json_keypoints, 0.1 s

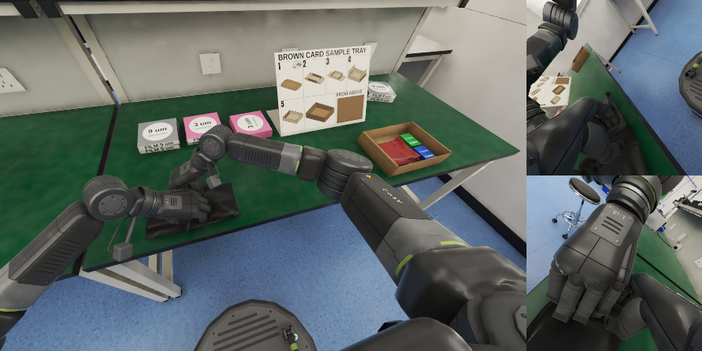R 514 71 15, 0 2 -100, 7 100 2, 29, tips 15 27 124, 21 71 126, 4 71 126, -13 72 122, -27 74 110. L 435 72 16, 20 -4 -98, 7 100 -3, 31, tips 15 -26 124, 21 -70 126, 4 -72 125, -12 -71 121, -28 -74 110. Base. Head -17 43. Camera 146 -24 536, 59 -22 -78, -29 -95 5
{"right": {"points": [513.9, 69.1, 135.3, 512.3, 46.3, 15.0, 516.0, 95.5, 15.7], "thumb": [15.2, 26.7, 123.7], "index": [21.2, 70.8, 125.6], "middle": [3.7, 71.3, 125.5], "ring": [-12.7, 71.7, 121.5], "little": [-27.3, 73.8, 109.6]}, "left": {"points": [411.8, 77.7, 133.2, 437.0, 97.6, 14.8, 433.5, 47.2, 16.4], "thumb": [14.9, -25.6, 124.0], "index": [20.6, -70.5, 125.5], "middle": [4.0, -71.8, 125.5], "ring": [-12.5, -71.5, 121.4], "little": [-28.0, -73.7, 109.5]}, "base": [0.0, 0.0, 0.000], "head": [-0.301, 0.750]}

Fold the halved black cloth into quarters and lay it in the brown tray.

{"right": {"points": [513.9, 68.2, 130.5, 512.1, 46.0, 10.2, 515.6, 93.5, 10.8], "thumb": [15.2, 28.7, 123.7], "index": [21.2, 69.4, 125.5], "middle": [3.7, 69.8, 125.4], "ring": [-12.7, 65.7, 121.5], "little": [-27.3, 67.8, 109.6]}, "left": {"points": [412.3, 78.2, 128.4, 437.1, 97.5, 10.1, 433.8, 49.9, 11.3], "thumb": [14.9, -28.6, 124.0], "index": [20.6, -68.5, 125.5], "middle": [4.0, -70.8, 125.5], "ring": [-12.5, -65.5, 121.4], "little": [-28.0, -67.7, 109.5]}, "base": [-0.1, 0.1, 0.000], "head": [-0.303, 0.750]}
